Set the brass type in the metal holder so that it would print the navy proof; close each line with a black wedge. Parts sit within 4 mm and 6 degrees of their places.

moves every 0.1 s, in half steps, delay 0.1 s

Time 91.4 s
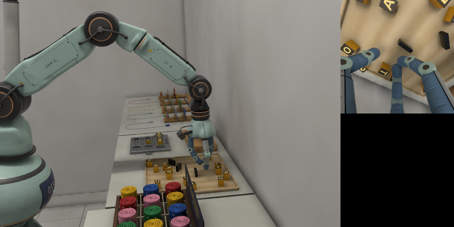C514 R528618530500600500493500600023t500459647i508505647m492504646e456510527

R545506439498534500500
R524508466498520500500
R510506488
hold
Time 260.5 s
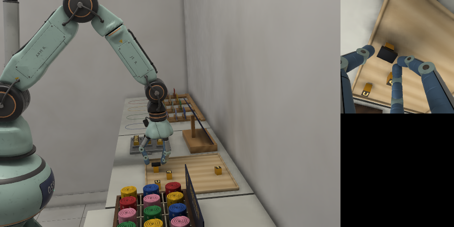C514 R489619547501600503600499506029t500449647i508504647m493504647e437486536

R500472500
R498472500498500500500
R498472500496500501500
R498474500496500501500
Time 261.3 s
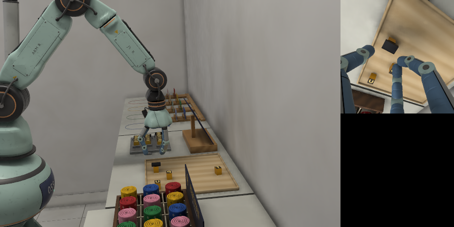C514 R488611547500600500600500506029t500449647i507504647m492504647e432482536

hold
R499502504484502497500
R497508508466504494500
R496514512454506494500
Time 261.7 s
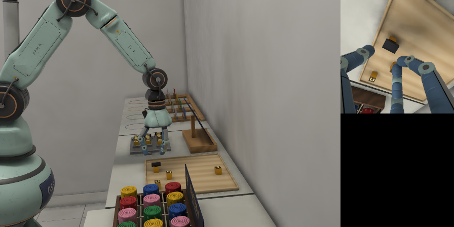C514 R488612547501599488600499505029t500449647i507504647m492504647e433483540

R498518512446506493500
R500520510440506492500
R500520510440506492500
R500518510450504494500
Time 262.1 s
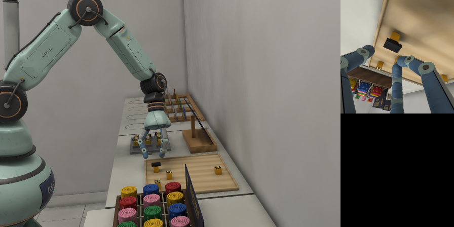C514 R488615549505586448600495502029t500449647i507504647m492504647e438493555

R501514508460504495500
R500508502476502498500
R500504500
hold
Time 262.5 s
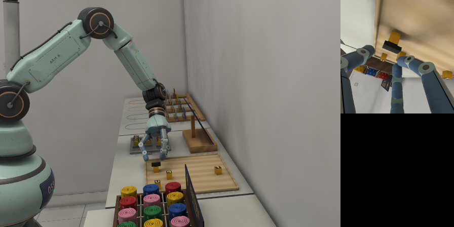C514 R488617549506574433600494502029t500449647i507504647m492504647e441500562

R500500500500500500500
Rt500502500
hold
hold
hold
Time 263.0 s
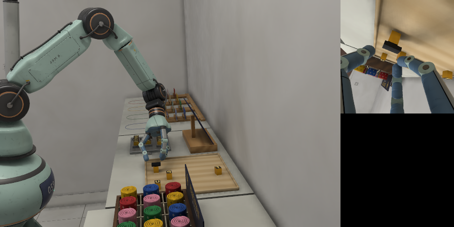C514 R488617549506574433600494502028t500451647i507504647m492504647e441500562

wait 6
R501512494500508500500
R502522488500516500500
R504524490
R503518496
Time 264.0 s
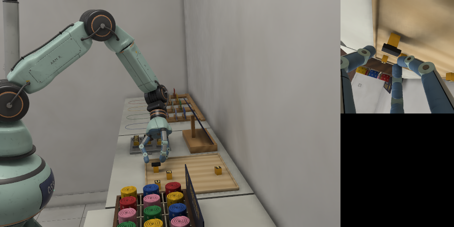C514 R488620548501574433600494495028t500451647i507504647m492504647e444504562

R500512500
R498508500
hold
R500502500
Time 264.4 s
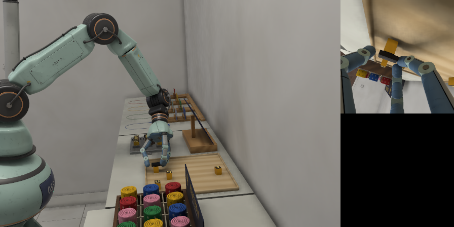C514 R488622547501574433600494494028t500451647i507504647m492504647e445505562

hold
hold
Rt500511500
Rt500513500
hold
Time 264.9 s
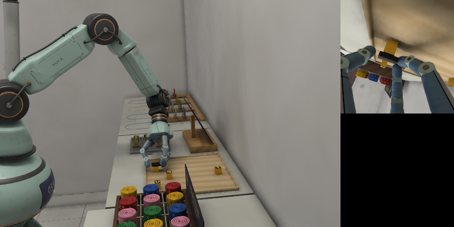C514 R488622547501574433600494495025t500456647i507504647m492504647e445505562

Rt500508499
Rt500510499i499498499m502499500
Rt500512498i499496498m502497500
Rt500513497i498494497m503496499
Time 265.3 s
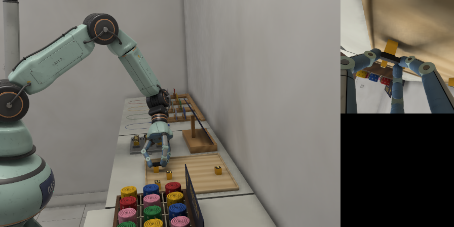C514 R488622547501574433600494495022t500464647i508507648m492506647e445505562

Rt500513496i497491496m504494498
Rt500511495i494488494m504493497
Ri492485492m504495496
hold
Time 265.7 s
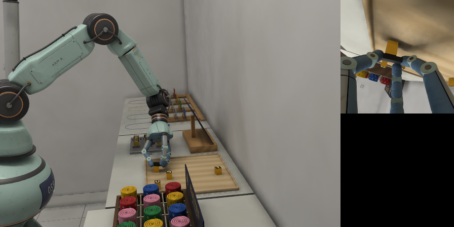C514 R488622547501574433600494495020t500466646i509508648m493502647e445505562

hold
hold
hold
R500496500
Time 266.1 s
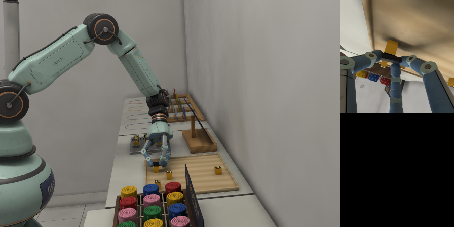C514 R488622547501574433600494495020t500465646i509506647m493500645e445505562

R500490500
R500482500
R500478500
R500486500
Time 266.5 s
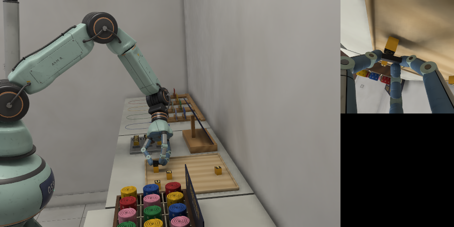C514 R488620547501574433600494495020t500465646i509506647m493500645e443503561

R500494500
hold
hold
R500494500
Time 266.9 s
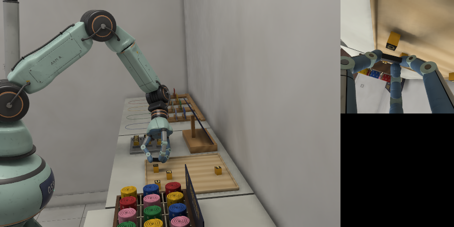C514 R488618547501574433600494495020t500465646i509506647m493500645e443502561

R500486500
R500480500
R500476500
R503466496506502501500
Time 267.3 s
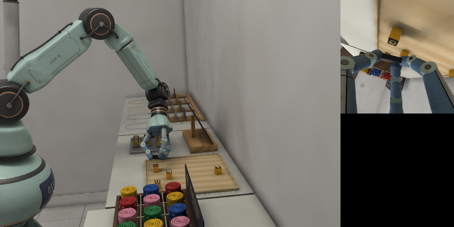C514 R488614547501574433600494495020t500465646i509506647m493500645e441500560

R504460488514502500500
R508470479524504500500
R511488471535504500500
R512498467541504499500
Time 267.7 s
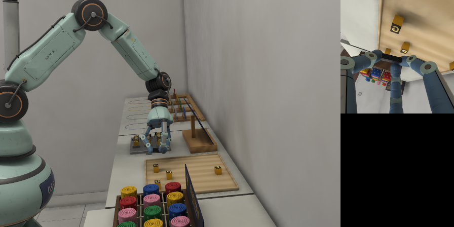C514 R490609544499585447599495491020t500465646i509506647m493500645e438491551

R512500465541504499500
R515508462547504500500
R515518460551504500500
R517522456553504499500
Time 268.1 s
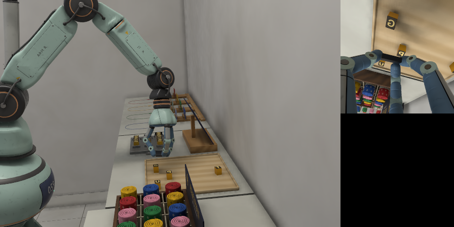C514 R493612536498599484599500486020t500465646i509506647m493500645e436486538

R516524456551504498500
R515524460549502498500
R514526464547500498500
R514528464545500497500
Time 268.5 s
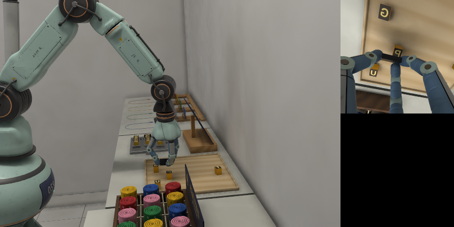C514 R496617529499599515599503485020t500465646i509506647m493500645e440488524

R514528466543500497500
R513524474535500496500
R509518483525500498500
R503520494
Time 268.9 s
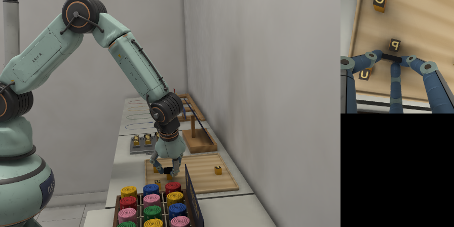C514 R498622524501592540599506486020t500465646i509506647m493500645e445496514

R500524500504500499500
R497524504
R499518504
R499512506
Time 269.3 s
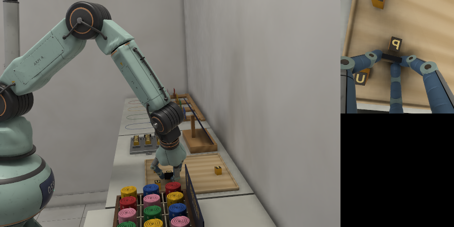C514 R498626524501591542599505486020t500465646i509506647m493500645e448499513

R499508506
R499504504
hold
hold
Rt500483500i506503500m499507503
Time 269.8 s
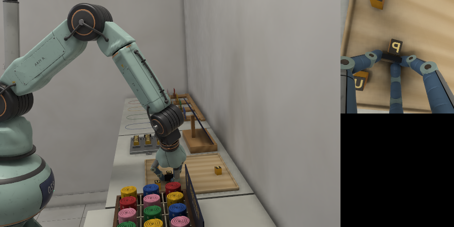C514 R498628525501591542599505486019t500465646i509506647m493500645e448500513

Rt500477500i508505500m499511504
Rt500476499i507505499m498514504
Rt500492499i503503500m496514504
Rt500506500i499499501m493510504
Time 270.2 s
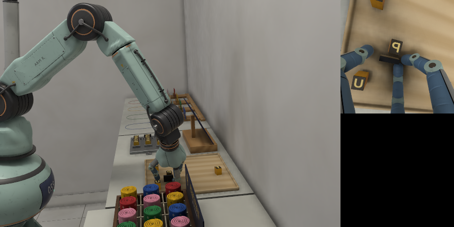C514 R498627525501591542599505486042t500441645i516510646m496509647e448499513

Rt500511501i497498501m490504504
Rt500509500m487497503
Rt500505500m485492502
Rm486491502
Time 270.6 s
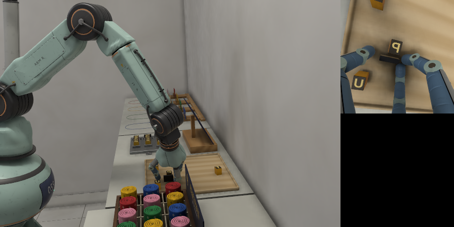C514 R498627525501591542599505486033t500452646i513508647m494508647e448499513

Ri499500500m487491502
Rm489492502
Rm491494502
Rm495499503
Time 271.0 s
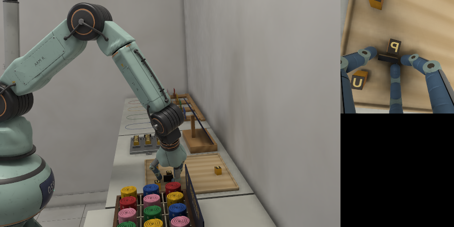C514 R498627525502591542599505486032t500453646i512508647m489499646e448499513

R500504500m499504503
R502500498m503509503
R503492494m505514503
R503484494496500501500m504515502
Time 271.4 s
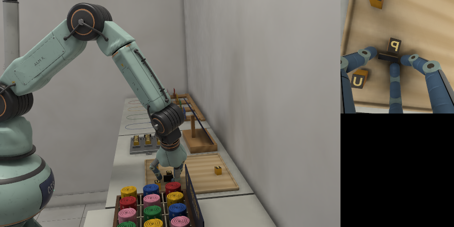C514 R499626525501591541599505486031t500453646i512508647m493506649e448499513

R502480500482500501500m503506499
R500478510465498500500t500499501i501500500m500496498
R499480518449496500500t500498501m498492498
R498486522439496500500m498493499
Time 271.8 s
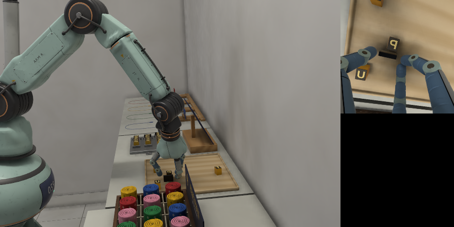C514 R499622525500598519599502486032t500452646i513508647m495508647e444493521

R500488524435496499500
R502490525435496499500
R505494521441494498500i500499499
R504498515454494496500
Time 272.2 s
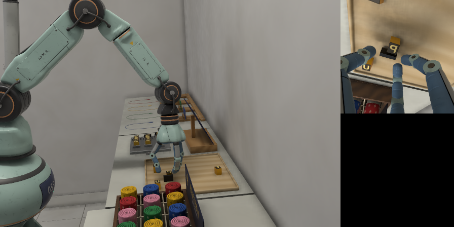C514 R499620529501597474599496491032t500452646i513508647m493505647e443492536

R501500506474498498500
hold
R500500498498500500500
hold
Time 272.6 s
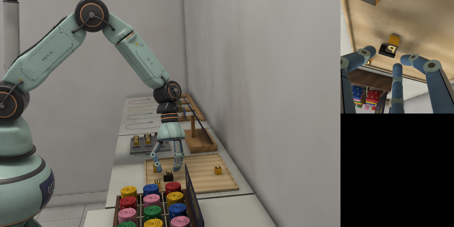C514 R499620529503593463599494492032t500452646i513507646m493505647e444494540

hold
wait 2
Rt500502500i494497500m492504500
hold
Rt500501500m492504499
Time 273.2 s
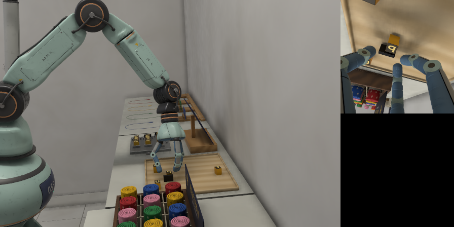C514 R499620529503593463599494492032t500452647i511506647m491506647e444494540

Rm491505500
Ri499499500
hold
Rm498501500
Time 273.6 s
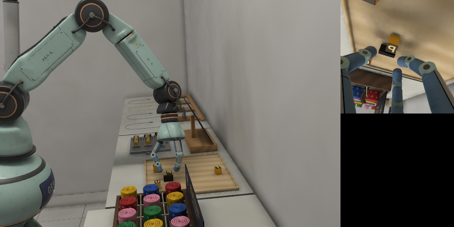C514 R499620529503593463599494492036t500453647i507504646m480511647e444494540

hold
hold
R494514499478498498500
R492526499462494498500
R496526497470496497500
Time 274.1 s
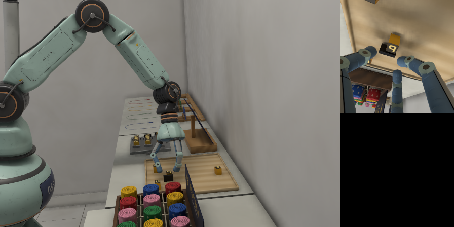C514 R499622528504588453600492494036t500453647i507504646m480512646e446498545

R501520492
R502514490
R501508494
R500504498
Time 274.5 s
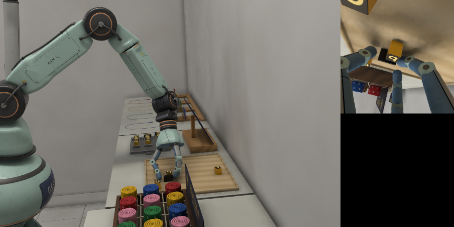C514 R499626527506584446599491496036t500453647i507504646m480512646e448501546

hold
hold
hold
Rt500511500
hold
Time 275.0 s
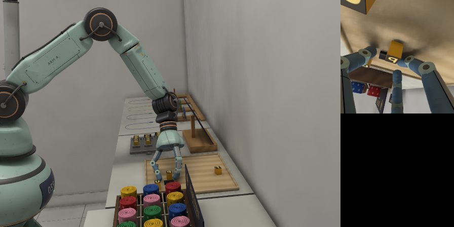C514 R499626527506584446599491496035t500455647i507504646m480512646e448501546

hold
hold
hold
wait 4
R500490500
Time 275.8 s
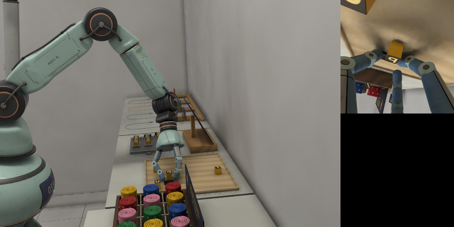C514 R499626527506584446599491496029t500464647i507504646m480512646e448501546

R500478500502498500500
R501466496512496500500
R499462492524494502500
R500474488536492506500
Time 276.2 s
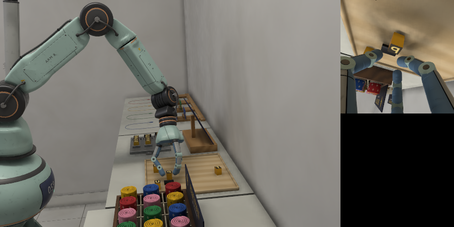C514 R499620526507588454600492498029t500464647i507504646m480512646e444494542

R502490486543488509500
R505498483545488510500
R505500483545488508500
R505502485539488507500
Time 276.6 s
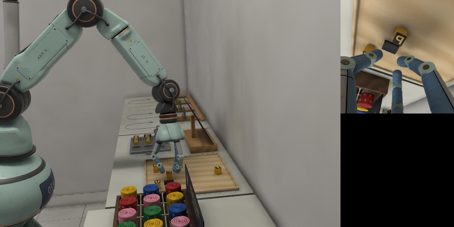C514 R499619524503599485600498505029t500464647i507504646m480512646e441490531

R504502488531490507500
R503502496519494505500
hold
hold
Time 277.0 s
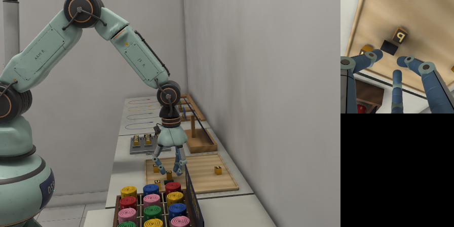C514 R500619523500600500600500509029t500464647i507504646m480512646e442491526

hold
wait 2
Rt500489500m508495501
hold
Rm508495501
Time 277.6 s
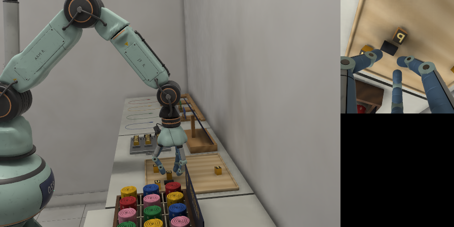C514 R500619523500600500600500509030t500459647i507504646m483510647e442491526

Rt500497500m508495499
hold
hold
hold
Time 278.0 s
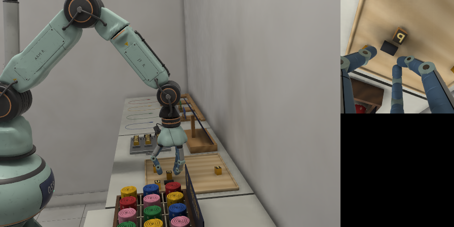C514 R500619523500600500600500509027t500453647i507504646m492504647e442491526

hold
hold
R500516502500498500500
R499530504
R500534502
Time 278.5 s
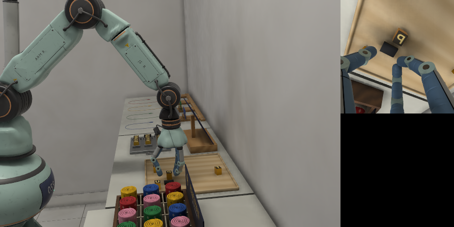C514 R500622523500600500600500510027t500453647i507504646m492504647e444493526

R500530500
R500522500
R500514500
hold
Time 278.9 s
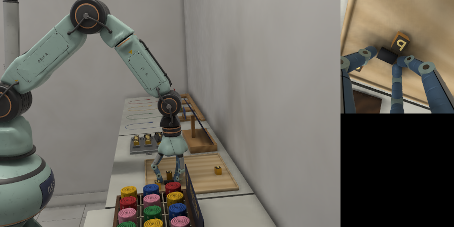C514 R500627524500600500600500510027t500453647i507504646m492504647e446496526

R500502500
Rm501500500
Rm502500500
Rt500508500m500501500
Rm502500499
Rt500508500
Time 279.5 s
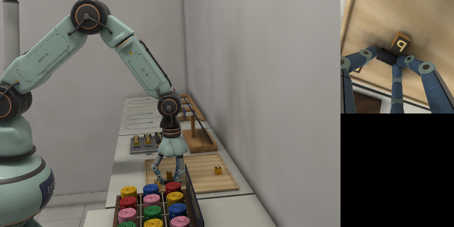C514 R499628523500600500600500510023t500458647i507504647m492504647e446496526

Rt500507500m503500499
Rt500508500i499500500
Ri499499500m503498499
Ri498498500
Ri498497499m503495498
Ri497496498m502494498
Ri497495497m502493497
hold
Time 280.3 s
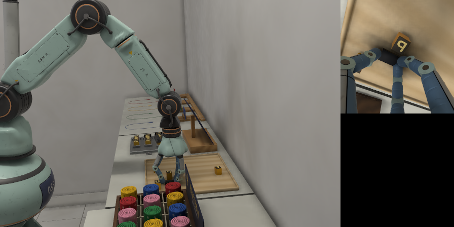C514 R499627524500600500599500510022t500461648i507505647m493505647e446496526

hold
R500496500
R500490500i501500500m501500500
R500480500m501501500
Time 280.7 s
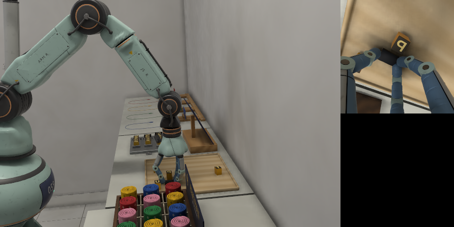C514 R500627524500600500599500510021t500460648i507504646m493503647e446495526

R498472500
R498466500m501499499
R500468500i498496499m501496498
R500482500i497494499m500494498
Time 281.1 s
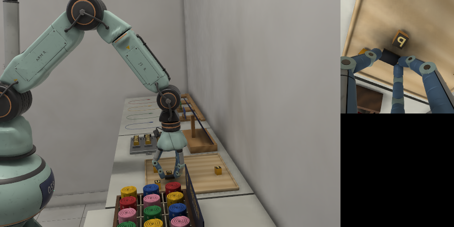C514 R499621524500600500600500510022t500462648i508506647m493506647e442491526

R500494500
hold
hold
R501490504502500500500
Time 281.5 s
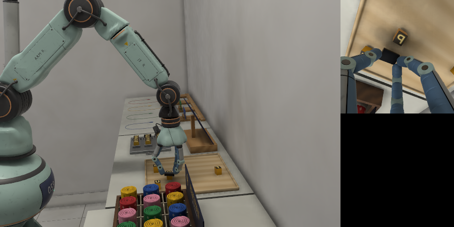C514 R499619524500600500600500510021t500462648i507504648m492504647e442491526

R500480510506502503500
R498478522515502507500
R498482534525504508500
R501488533523504508500
